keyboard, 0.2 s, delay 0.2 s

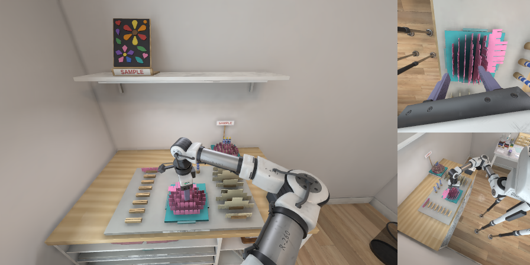R -60 507 385, 0 100 -1, -30 1 95, 66. Base. Camera 654, 0 49 87, 100 0 0

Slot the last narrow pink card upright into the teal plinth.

> a3 r2 w15 q7 z24
